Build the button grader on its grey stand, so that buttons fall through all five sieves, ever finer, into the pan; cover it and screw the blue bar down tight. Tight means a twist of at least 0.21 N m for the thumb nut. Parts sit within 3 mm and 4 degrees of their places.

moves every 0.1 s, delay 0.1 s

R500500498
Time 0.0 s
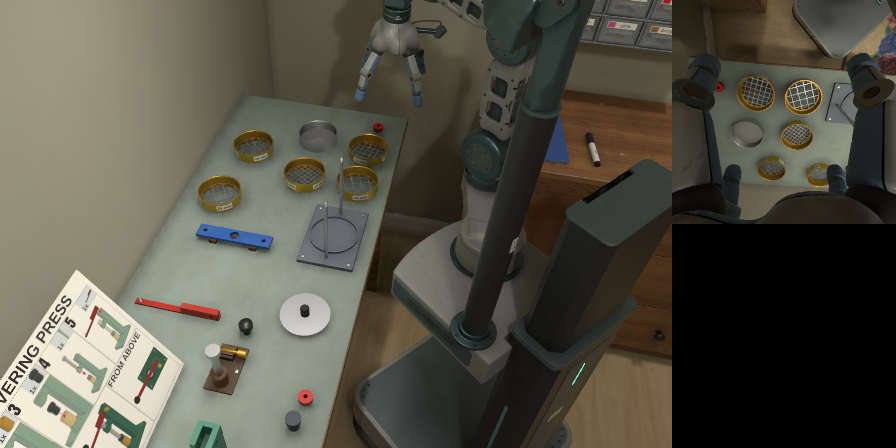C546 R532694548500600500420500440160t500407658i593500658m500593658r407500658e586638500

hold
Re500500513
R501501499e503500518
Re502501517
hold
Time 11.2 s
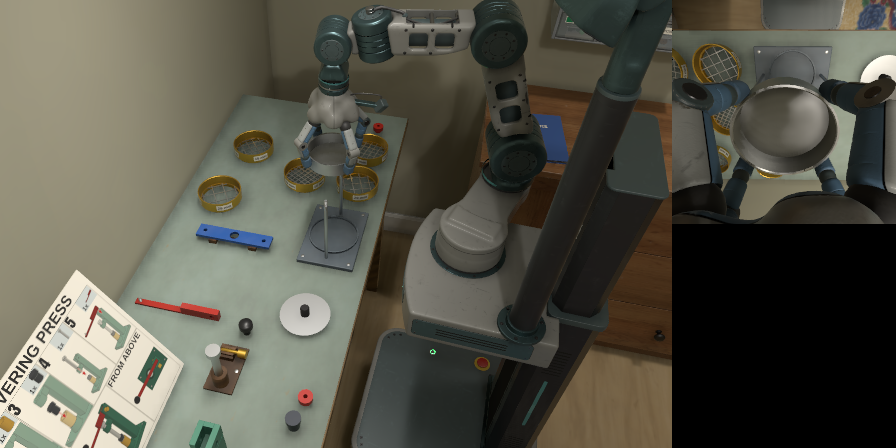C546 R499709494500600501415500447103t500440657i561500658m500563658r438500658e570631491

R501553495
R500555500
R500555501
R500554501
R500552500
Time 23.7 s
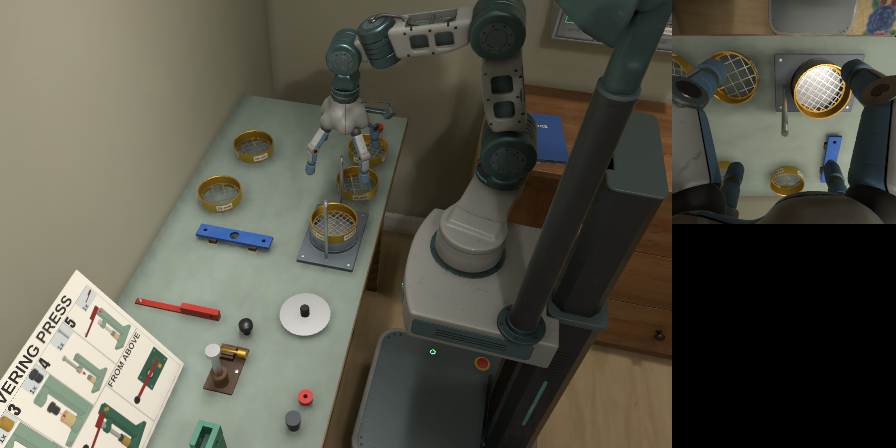C546 R505719513500600500415500447154t500413657i586500657m500586658r413500658e572631496

R515519550
R515520550
R515520550
R516519550
R515519550e495515523
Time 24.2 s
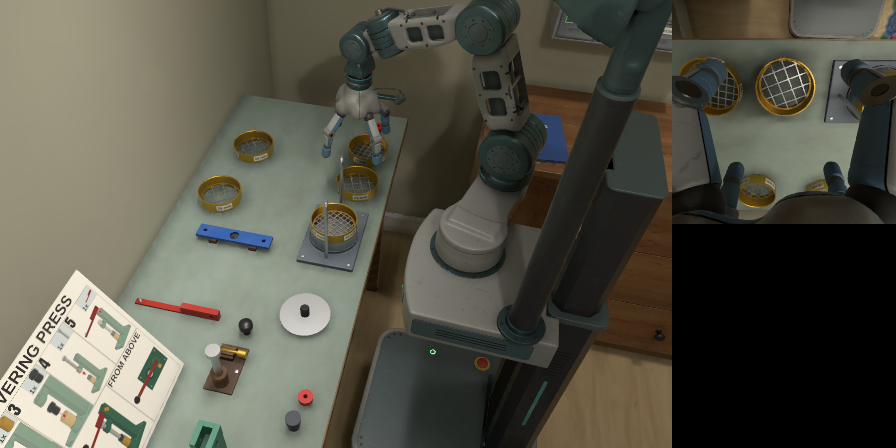C546 R514731542500600499415500447154t500413657i586500657m500586658r413500658e568635508

R514520549
R515523548
R511526542
R508528530
R505522516
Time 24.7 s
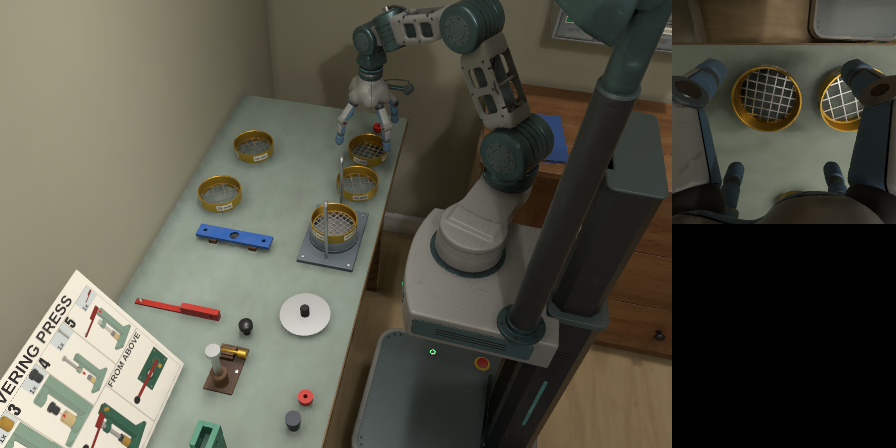C546 R521742565500600499415499447154t500413657i586500657m500586658r413500658e565643519

R501511506
R499502501
hold
hold
hold
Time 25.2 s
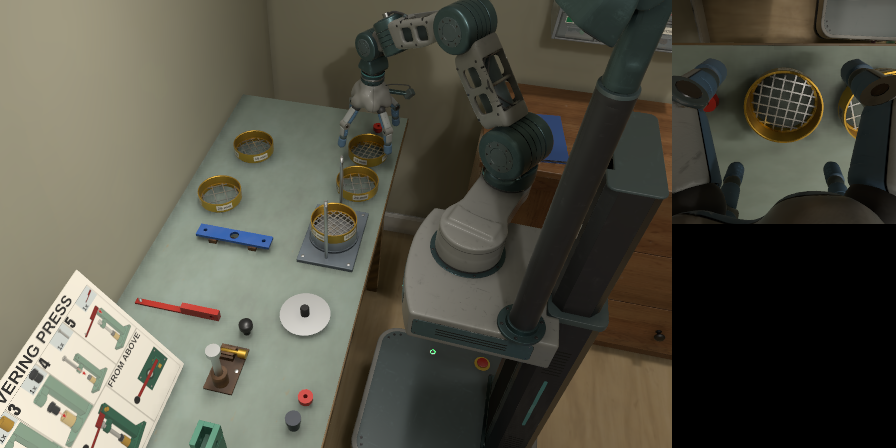C546 R522748570500600500415500447154t500413657i586500657m500586658r413500658e563645523

R499514500t500506500i494500500m500495500r505500500
R499527500t500512500i488500500m500489500r511500500
R499530500t500512500i488500500m500489500r511500500
R500524499t500512500i488500500m500490500r511500500
R500517499t500512500i488500500m500490500r511500500
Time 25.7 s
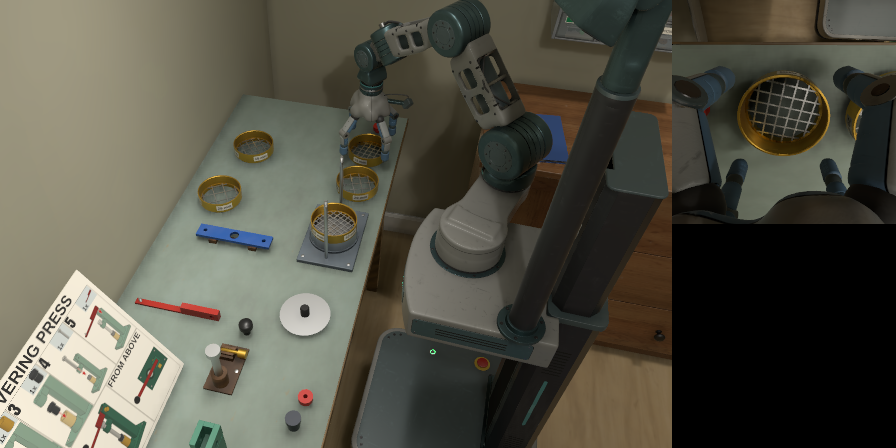C546 R522756570500600500415500447134t500424658i576500657m500577658r422500658e561649526

R500512500t500512500i488500500m500489500r511500500
Rt500510500i489500500m500490500r511500500
R500501500t500499500i495500500m500490500r510500500
Rt500497500i499500500m500501500r504500500
Rt500505500i494500500m500496500r503500500
